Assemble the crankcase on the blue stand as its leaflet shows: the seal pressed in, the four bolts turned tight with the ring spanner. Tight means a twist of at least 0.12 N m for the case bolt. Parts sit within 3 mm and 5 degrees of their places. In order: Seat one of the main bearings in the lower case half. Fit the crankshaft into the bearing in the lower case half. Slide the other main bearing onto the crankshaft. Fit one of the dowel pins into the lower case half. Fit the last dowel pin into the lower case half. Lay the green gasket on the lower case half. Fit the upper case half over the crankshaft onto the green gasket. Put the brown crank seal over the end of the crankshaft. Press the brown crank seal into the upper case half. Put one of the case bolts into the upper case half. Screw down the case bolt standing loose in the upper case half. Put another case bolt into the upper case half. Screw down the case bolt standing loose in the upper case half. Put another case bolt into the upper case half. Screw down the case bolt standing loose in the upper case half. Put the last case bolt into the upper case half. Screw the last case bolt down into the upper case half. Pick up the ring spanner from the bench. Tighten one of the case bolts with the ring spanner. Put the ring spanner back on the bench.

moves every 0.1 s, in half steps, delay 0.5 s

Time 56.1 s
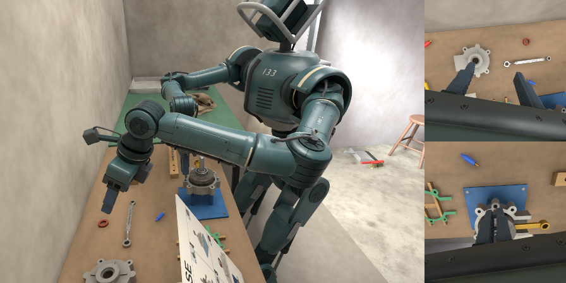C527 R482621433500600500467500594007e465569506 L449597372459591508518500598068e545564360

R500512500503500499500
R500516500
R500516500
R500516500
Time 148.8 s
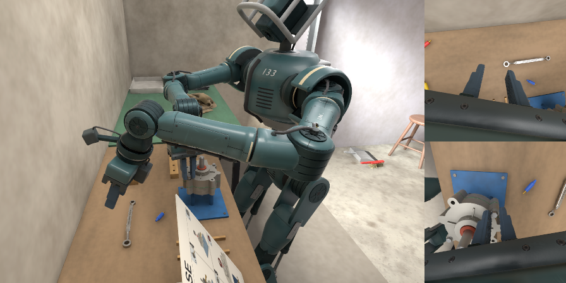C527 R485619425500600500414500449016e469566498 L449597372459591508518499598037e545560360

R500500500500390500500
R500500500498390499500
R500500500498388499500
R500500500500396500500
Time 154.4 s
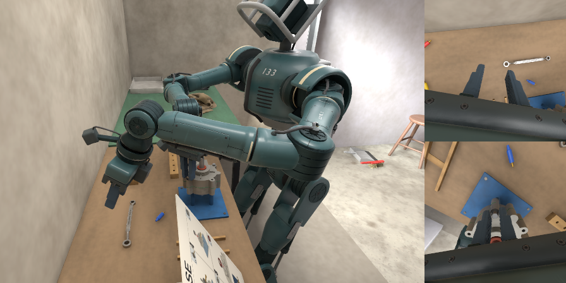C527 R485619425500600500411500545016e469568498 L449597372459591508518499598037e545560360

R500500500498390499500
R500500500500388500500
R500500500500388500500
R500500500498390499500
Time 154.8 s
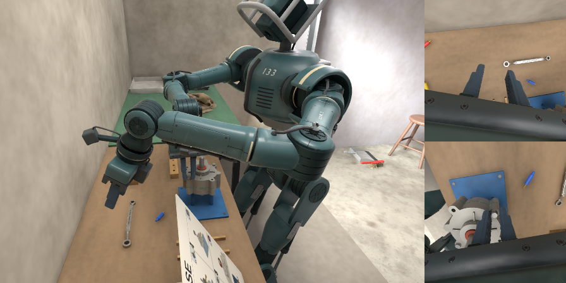C527 R485619425500600500406500467016e469566498 L449597372459591508518499598037e545560360

R500500500498390499500
R500500500498388499500
R500500500500388500500
R500500500500390500500
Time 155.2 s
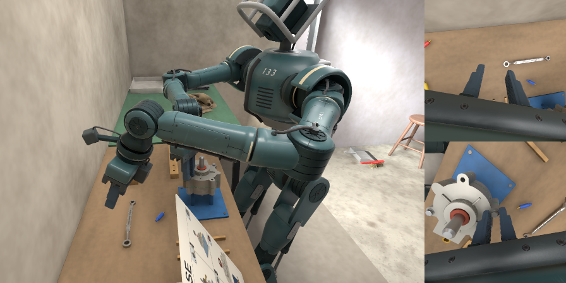C527 R485619425500600500459500409016e468564498 L449597372459591508518499598037e545560360

R500500500498398499500
R500500500498434499500
hold
R500500500500496500500
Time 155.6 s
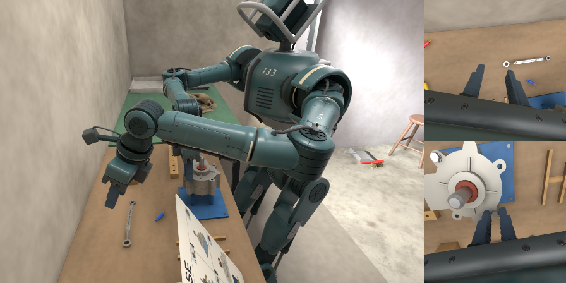C527 R485619425500600500537500407016e468563498 L449597372459591508518499598037e545560360

hold
hold
R500500500500502500493
R500500500500508500500
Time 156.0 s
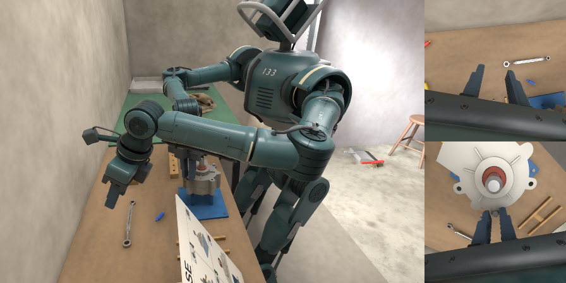C527 R485619425500600500587499451016e468562498 L449597372459591508518499598037e545560360

R500500500502546501500e501506496
R500500500502586501500 Le500500500
R500500500502606501500
R500500500500610500500e500512504
R500500500500610500500
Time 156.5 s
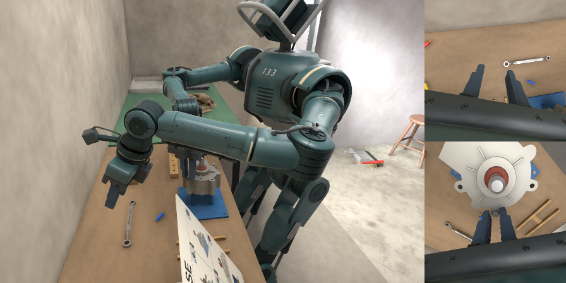C527 R485619425501600500588499452012e468562498 L449597372459591508518499598037e545560360

R500500500500610500500
R500500500502612501500
R500500500502612501500
R499500497502610501500
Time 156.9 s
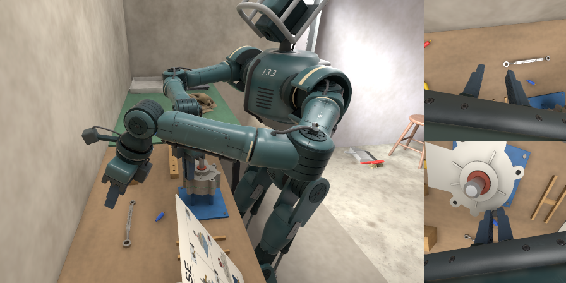C527 R485619425500600500553500415010e468563498 L449597372459591508518499598037e545560360

R499500497500610500500
R499500497500612500500
R499500497500612500500
R499500497499612502500
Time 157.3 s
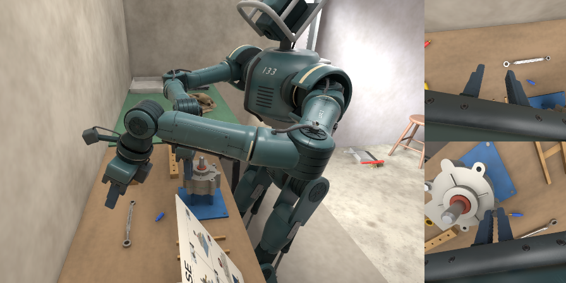C527 R485619425500600500476500403010e469565498 L449597372459591508518499598037e545560360

R499500497499610502500
R497500497502610501500
R497502497502612501500
R497502497499612502500e501518503
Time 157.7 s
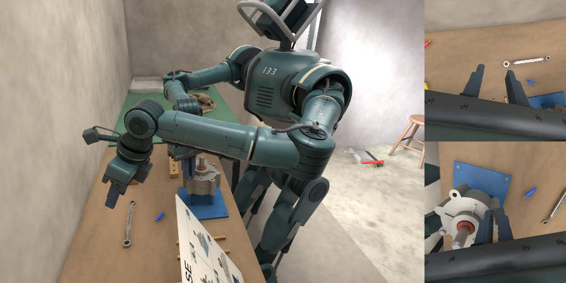C527 R486619425500600500413500450010e469566498 L449597372459591508518499598037e545560360

R496502499499612502500
R496502499500610500500
R496502499502610501500
R496502499501612503500
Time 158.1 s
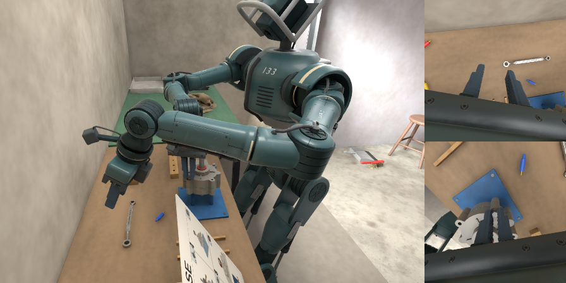C527 R486619425500600501404500527010e469567498 L449597372459591508518499598037e545560360

R496502499501612503500
R496502499502612501500
R496502500500612500500
R496502500500610500500e504520501
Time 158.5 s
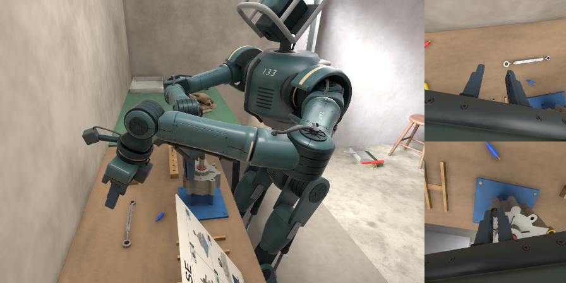C527 R486619425501600500453500588010e469571498 L449597372459591508518499598037e545560360

R496502500502604501506
R496502500502566501500
R498502499500518500500
R500500500500458500500
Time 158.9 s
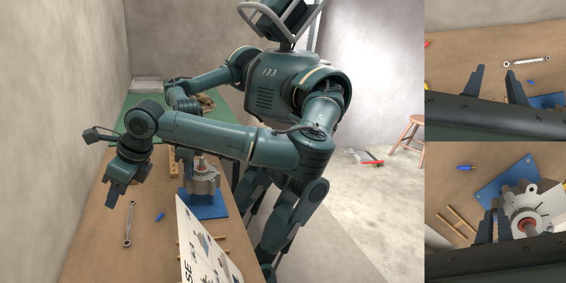C527 R486619425501600500531499595010e470573498 L449597372459591508518499598037e545560360

R500498500499414502500
R500498500497392501500
R500500500498390499500
R500500500500390500500
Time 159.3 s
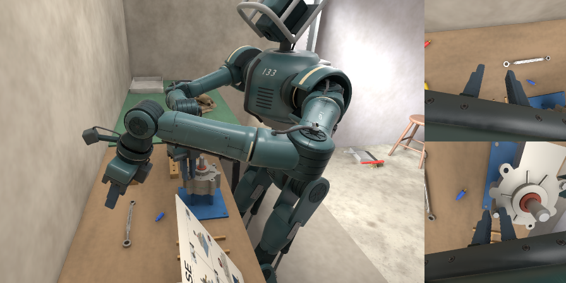C527 R485620425501600500584500554016e471576498 L449597372459591508518499598037e545560360

R500500500500390500500
R502500501500390500500
R500500500498390499500
R500500500498388499500
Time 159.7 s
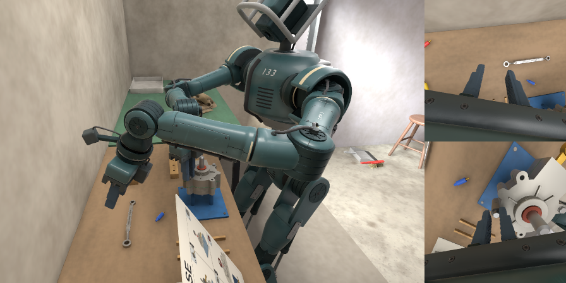C527 R485619425500600500548500588016e470573498 L449597372459591508518499598037e545560360

R500500500498388499500
R500500500500390500500
R500500500500390500500
R500500500498390499500
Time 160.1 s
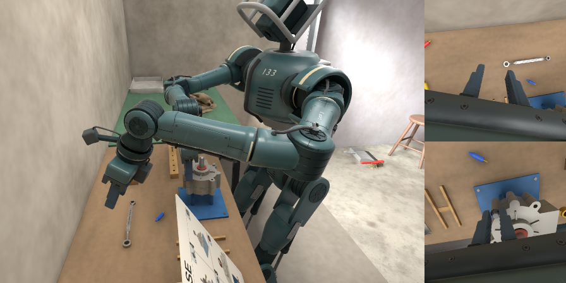C527 R485619425500600500471500596016e469570498 L449597372459591508518499598037e545560360

R500500500498388499500
R500500500498388499500
R501500498500388500500
R500500500500390500500
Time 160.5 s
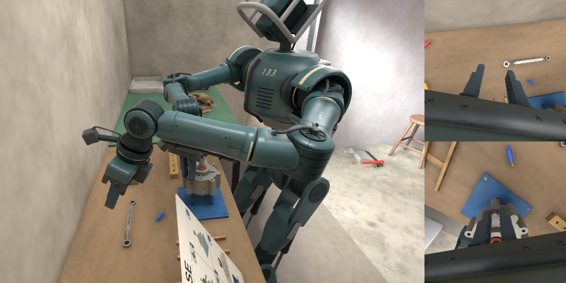C527 R485620425500600500411500545016e469568498 L449597372459591508518499598037e545560360

R500500500498390499500
R500500500498390499500
R500500500498390499500
R500500500500388500500
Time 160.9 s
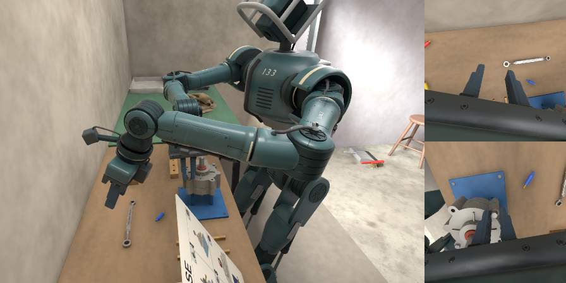C527 R485620425500600500406500466016e469566498 L449597372459591508518499598037e545560360

R500500500500390500500
R500500500498390499500
R500500500498388499500
R500500500500390500500
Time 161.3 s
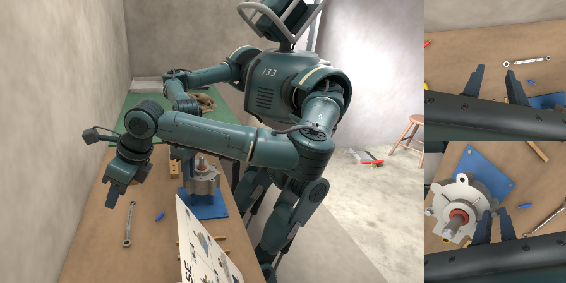C527 R485620425500600500459500409016e468564498 L449597372459591508518499598037e545560360

R500500500500396500500
R500500500500434500500
R500500500500474500500
hold
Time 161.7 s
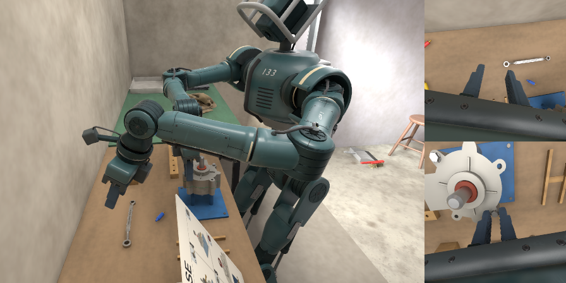C527 R485620425500600500537500407016e468563498 L449597372459591508518499598037e545560360

hold
R500500500500502500493
R500500500500510500500
R500500500500546500500
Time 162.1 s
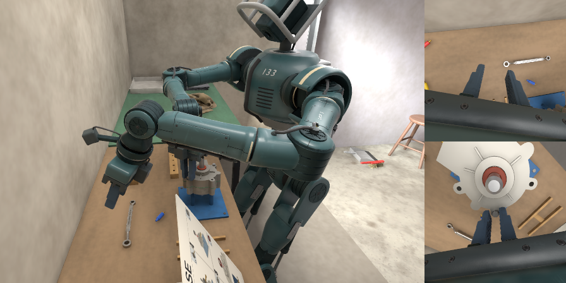C527 R485620425500600500587500451016e468562498 L449597372459591508518499598037e545560360

R500500500500586500500e500508500
R500500500500606500500
R500500500502610501500
R500500500502612501500
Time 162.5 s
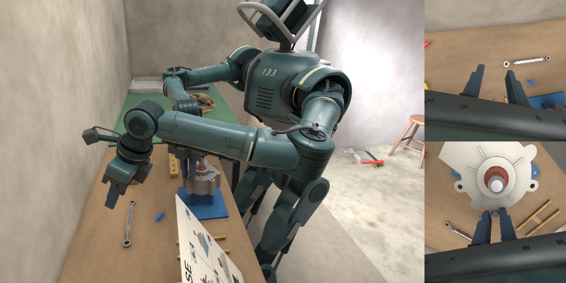C527 R485620425500600500588500453012e468562498 L449597372459591508518499598037e545560360

R500500500500612500500
R500500500500610500500e500514504
R501500498500610500500
R501500498502610501500
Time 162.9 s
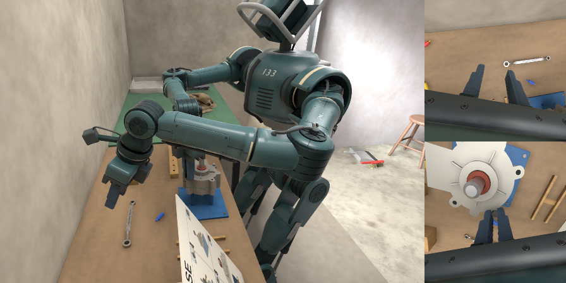C527 R485620425500600500553500415010e468563498 L449598372459591508518499598037e545560360

R499500497502612501500
R499500497500610500500
R499500497499610502500
R499500497499610502500
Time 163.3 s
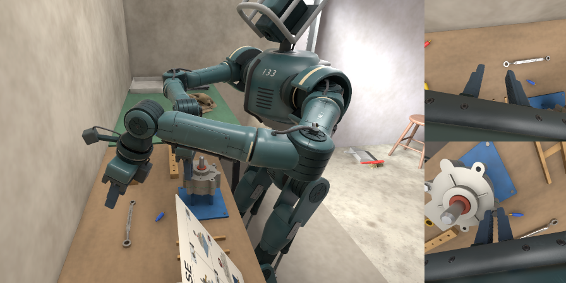C527 R485620425500600500476500403010e468565498 L449597372459591508518499598037e545560360

R499500497500610500500
R497500497500612500500
R497500497499612502500
R497500497501612503500
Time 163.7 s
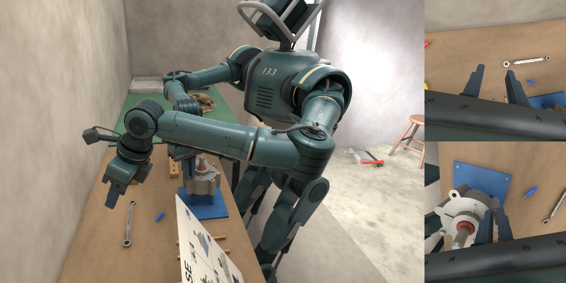C527 R486620425500600501413500450010e469566498 L449597372459591508518500598037e545560360

R497502497500610500500e503516499
R496502499500610500500
R496502499499612502500
R496502499501612503500
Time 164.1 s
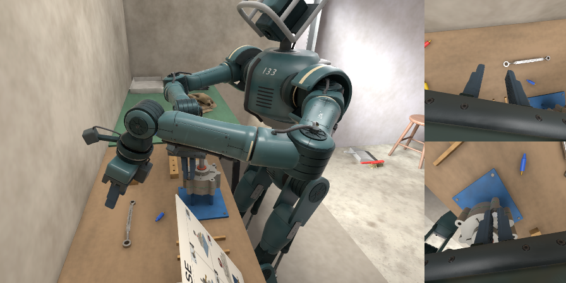C527 R486620425501600501404500527010e469568498 L449597372459591508518499598037e545560360

R496502499502610501500
R496502499502610501500
R496502500502612501500
R496502500502612501500e504518500
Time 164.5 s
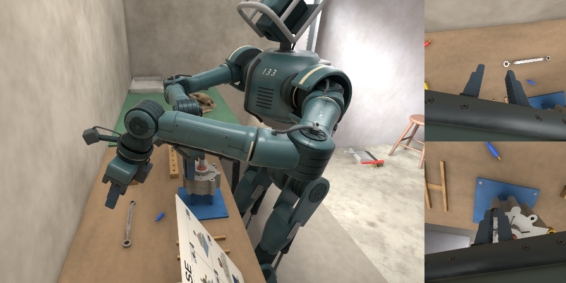C527 R486620425501600500453500588010e469570498 L449597372459591508518499598037e545560360

R496502500502604501506
R496502500501566503500
R498502499500518500500
R500500500500458500500
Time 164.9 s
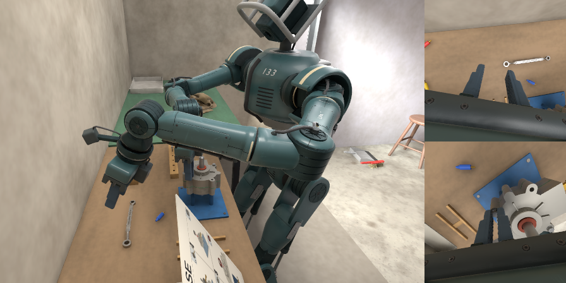C527 R486620425501600500531500595010e470572498 L449597372459591508518499598037e545560360

R500500500500414500500
R500498500498394499500
R500498500498390499500
R500500500498388499500
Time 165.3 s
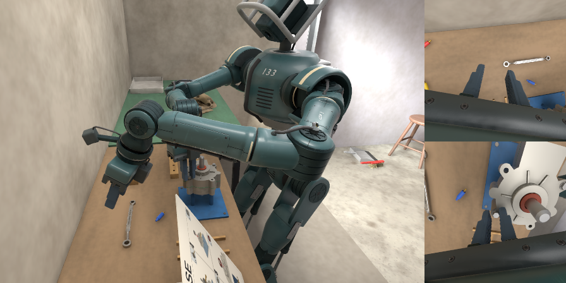C527 R485620425500600500584500554016e471575498 L449597372459591508518499598037e545560360

R502502501500388500500
R500500500500390500500
R500498500498390499500
R500500500498390499500
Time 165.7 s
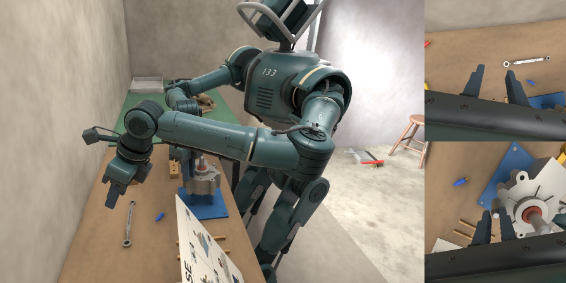C527 R485620425500600500548500588016e470573498 L449597372459591508518499598037e545560360

R500500500498388499500
R500500500498388499500
R500500500498388499500
R500500500498390499500
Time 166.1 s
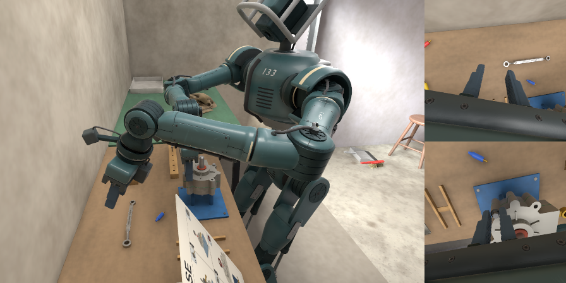C527 R485620425500600501470499595016e470570498 L449597372459591508518499598037e545560360

R500500500500390500500
R500500500500390500500
R500500500498390499500
R500500500498388499500
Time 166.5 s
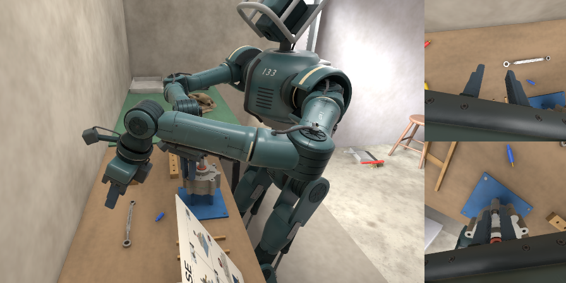C527 R485620425500600500411500545016e469568498 L449597372459591508518499598037e545560360

R500500500498388499500
R500500500498390499500
R500500500498390499500
R500500500500390500500
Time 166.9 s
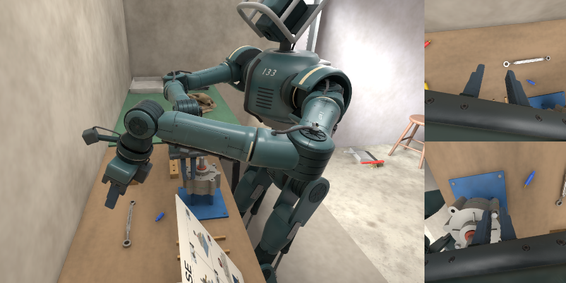C527 R485620425500600501406500467016e469566498 L449597372459591508518499598037e545560360

R500500500500388500500
R500500500498388499500
R500500500498390499500
R500500500500390500500
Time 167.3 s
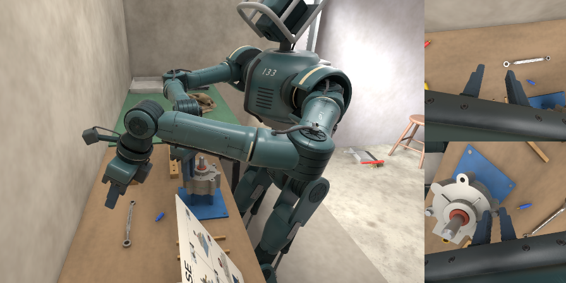C527 R485620425500600500459500409016e468564498 L449597372459591508518499598037e545560360

R501498498500396500500
R500498500498432499500
R500500500
R500502500500496500500
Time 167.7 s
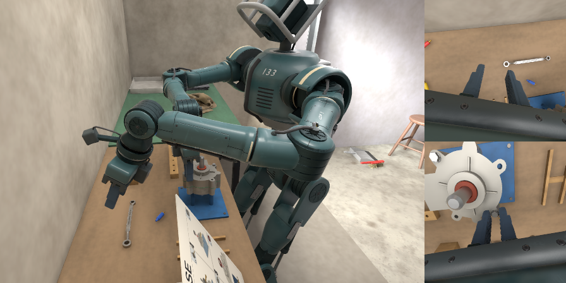C527 R485620425500600500537500407016e468563498 L449597372459591508518499598037e545560360

hold
R500500500
R500500500500502500493
hold
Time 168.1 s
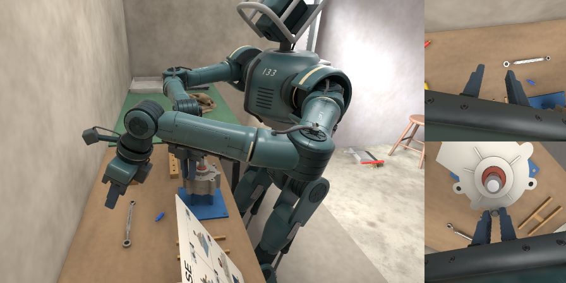C527 R485620425500600500587500451016e468562498 L449597372459591508518499598037e545560360

R500500500500508500500
R500500500500546500500
R500500500500586500500
R500500500502606501500e502512501
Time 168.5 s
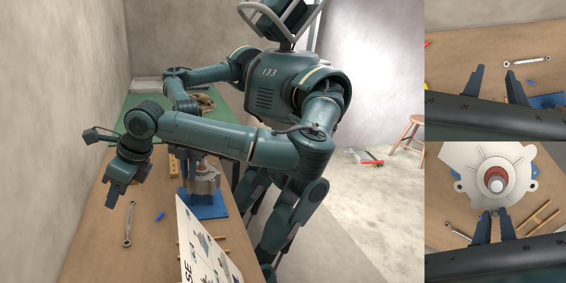C527 R485620425500600500588500453016e468562498 L449597372459591508518499598037e545560360

R500500500502610501500
R500500500502610501500
R500500500500612500500
R500500500500610500500
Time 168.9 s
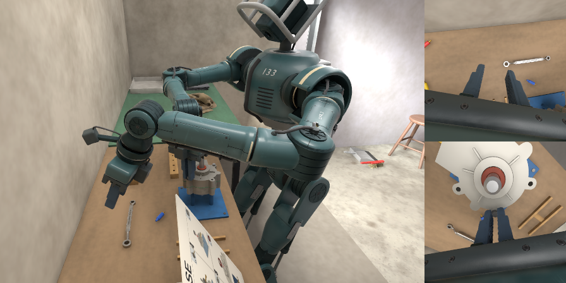C527 R485620425500600500581500441010e468562498 L449597372459591508518499598037e545560360

R500500500500610500500
R499500497502612501500
R499500497502612501500
R499500497500610500500
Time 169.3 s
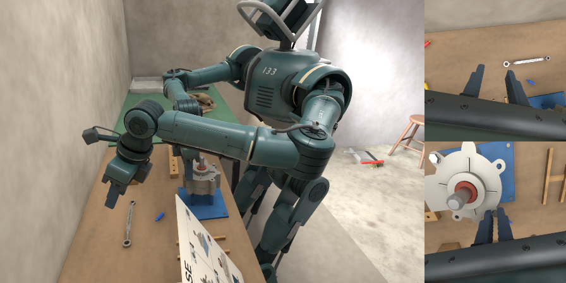C527 R485620425500600500516500401010e469564498 L449597372459591508518499598037e545560360

R499500497499610502500
R499500497499612502500
R499500497500612500500
R497500497500612500500
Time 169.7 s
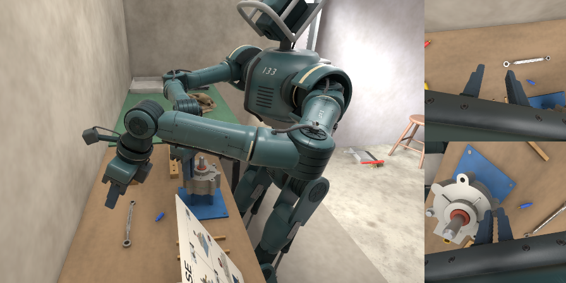C527 R485620425500600500440500420010e469565498 L449597372459591508518499598037e545560360

R497500497500610500500e502518501
R497500497501610503500
R496502499501610503500
R496502499501612503500
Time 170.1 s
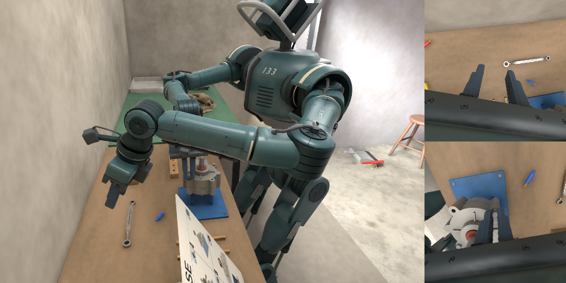C527 R486620425500600501401500488010e469566498 L449597372459591508518499598037e545560360

R496502499499612502500
R496502499500612500500
R496502499500610500500
R496502499502612501500
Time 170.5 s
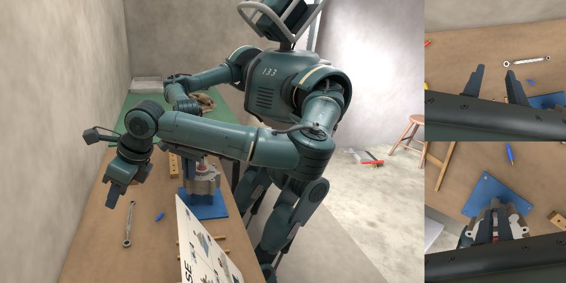C527 R486620425500600501422500563010e469569498 L449597372459591508518499598037e545560360

R496502500502612501500
R496502500502612501500
R496502500502604501506
R496502500501566503500
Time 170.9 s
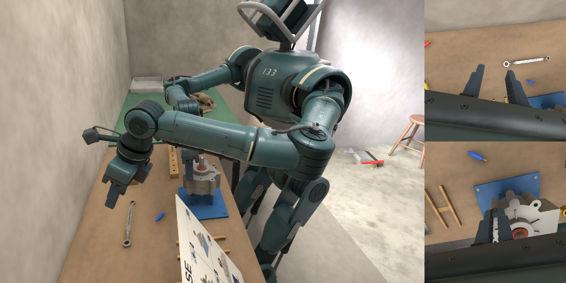C527 R486620425501600500492500600010e470571498 L449597372459591508518499598037e545560360

R497502501502518501500
R500500500500458500500
R500500500498414499500
R500500500498392499500e497492501
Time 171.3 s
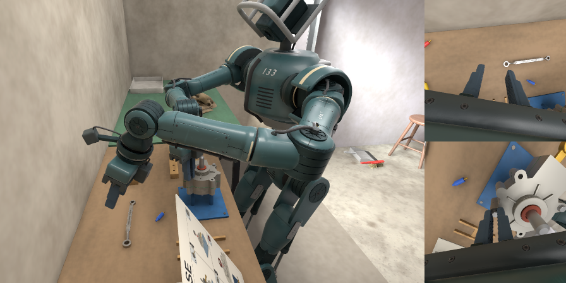C527 R486620425501600500566500575010e470574498 L449597372459591508518499598037e545560360

R500498500500388500500
R500500500500390500500
R500500500498390499500
R500500500498390499500
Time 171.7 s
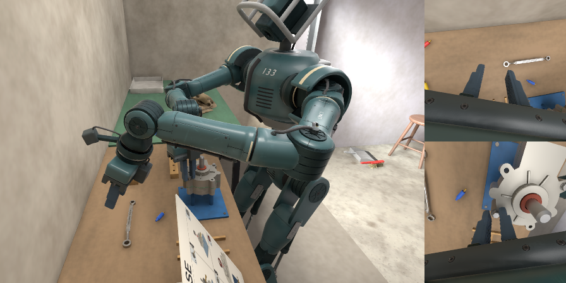C527 R485620425500600500578500563016e470574498 L449597372459591508518499598037e545560360

R500500500498390499500
R500500500498388499500
R500500500498388499500
R500500500497388501500
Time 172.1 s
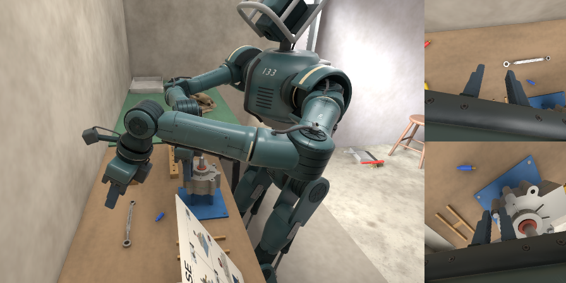C527 R485620425500600501510499599016e470572498 L449597372459591508518499598037e545560360

R500500500500390500500
R500498500500390500500
R500500500498390499500
R500500500498390499500
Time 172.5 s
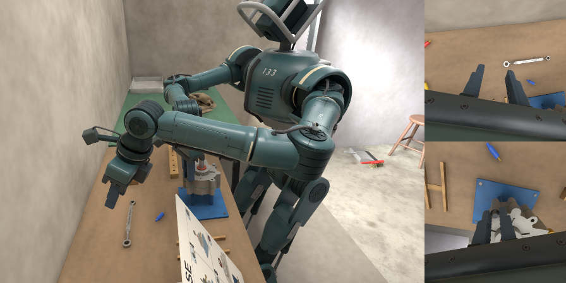C527 R485620425500600500435500576016e469569498 L449597372459591508518499598037e545560360

R500500500498388499500
R501500498500388500500
R500500500500390500500
R500500500498390499500
